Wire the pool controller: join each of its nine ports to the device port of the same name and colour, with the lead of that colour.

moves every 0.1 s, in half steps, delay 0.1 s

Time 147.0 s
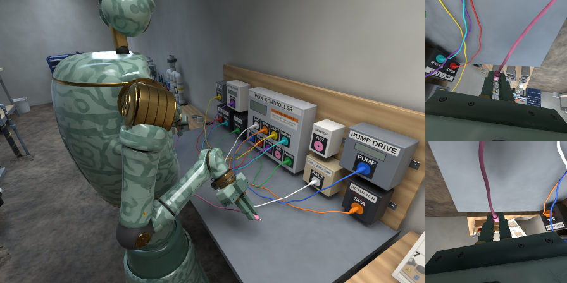C529 R528636376559571462554500584012e445616348 L452627528505571571400507500013e382617479

R543464535500474500500 L603472465499524494500e585518503
R543462535500474500500 L608478468499524496500e588512506
R543462535502472500500 L606482469499524496500e584506509
R543462535502472500500 L605488467497524497500e578500510
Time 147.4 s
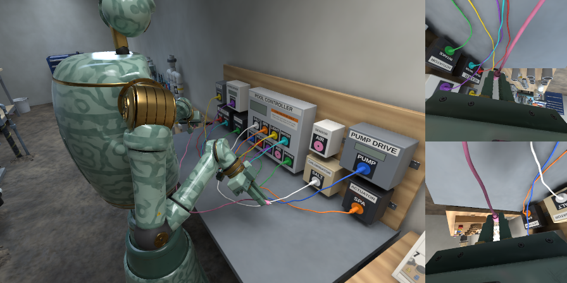C529 R537628383565571474537500593012e455619348 L474621521519570568402510517013e400621479

R541462535500472500500 L604490461497524495500e573496512
R541464535500474500500 L603492457497524495500e568494511
R541464535500474500500 L602494453497526495500e566492511
R541462535502472500500 L601494449497528495500e564488511
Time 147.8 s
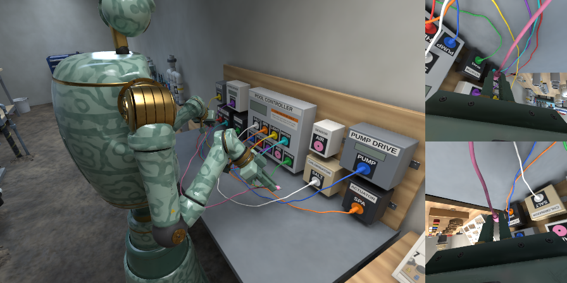C529 R546620391569571487518500598012e466619350 L496619512533571563407513534013e416621481

R541462534502472500500 L599494448497528495500e562486510
R541462534500474498500 L598492446497528495500e562482510
R541462535500474498500 L598492444497528495500e562478512
R542464537502472500500 L597494442495528495500e560476512
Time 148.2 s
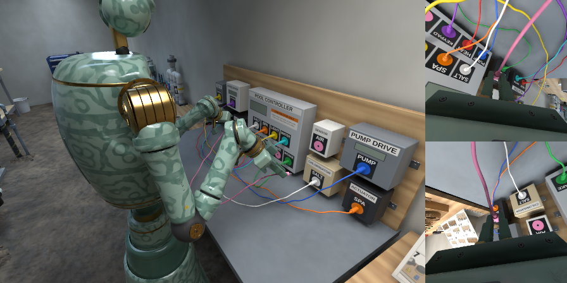C529 R554613397571571499500500600012e478619353 L514617502545570555414516549013e430618483

R544468537502472500500 L593496443495528495500e559474513
R548470538500474500500 L592496439495528495500e557472513
R548476540500474500500 L584506439497528495500e547472518
R550482538502476500500 L576524441497530495500
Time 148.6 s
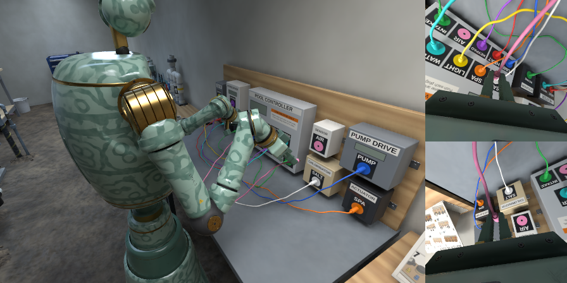C529 R564606406569571515479500598012e490615356 L537616488558570542428520566013e443612485

R550488536502478500500 L564542450495528495500
R549494534502480500500 L550556461495526497500
R547498534500482500500 L536566471495522497500
R546502530500484500500 L524572478495520497500
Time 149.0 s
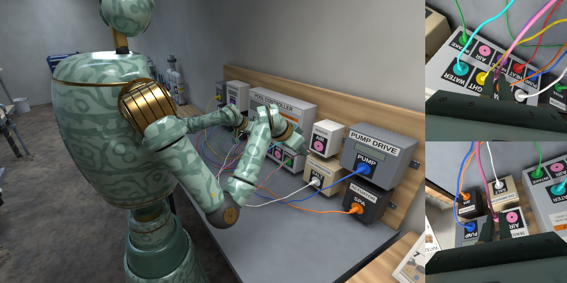C529 R575604414566571526464500593012e501610356 L550624478567569529442522579012e449608489

R546504528500486500500 L521574483496518499500
R544508529502486500500 L526572488496518499500e509488520
R534508523502490500500 L527554494496514499500e514486517
R517504510 L514528499
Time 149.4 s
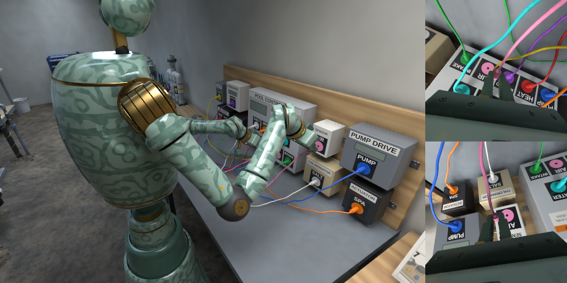C529 R585605420563571532454500589012e508606358 L556639474571568519453525585013e450606492

hold
hold
hold
hold
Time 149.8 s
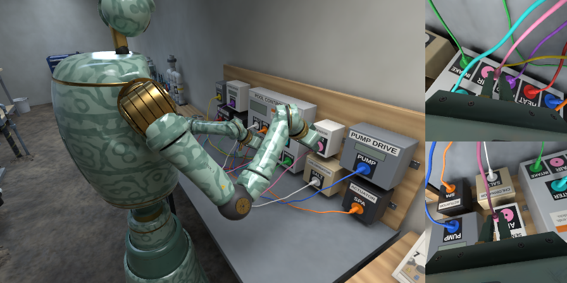C529 R586605421563571533453500588012e509605358 L557641474571568517455526586013e451605494

R501508514 L516508496
R501516529 L531514493
R504520536 L539518491
R508516533500498500500 L537518493
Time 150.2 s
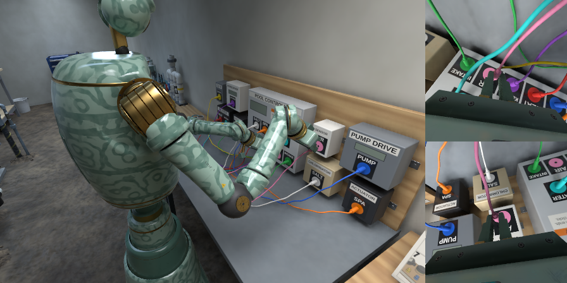C529 R586607424562571533454500589012e509606360 L561643474571568517455526585013e454604492

R510508524 L532514497
R514502515 L527508502499500502500
R517502512 L525504509
R519500510 L523502509
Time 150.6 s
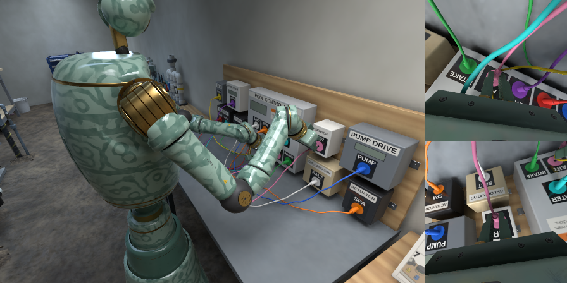C529 R589609429562571534453500588012e511605364 L567645473571568517454526585013e460600488

R519500510 L524500513
R521500509 L524500513
R519500510 L524500513
hold
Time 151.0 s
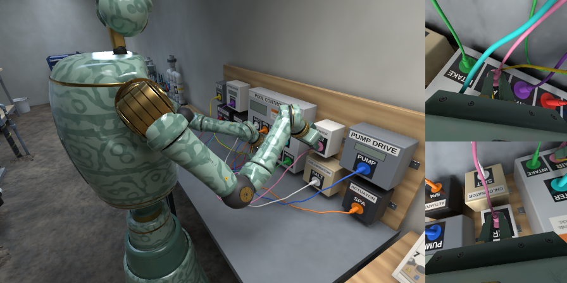C529 R591609430562571533453500588012e513604366 L569645474570570517454525585013e463597487

hold
hold
hold
hold
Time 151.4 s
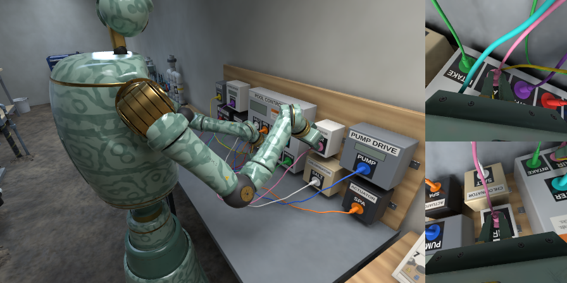C529 R591609431562571533453500588012e513603367 L569645474570570516455525585013e463597487

hold
L521500511
L524502513
hold
L521502511
L510502506
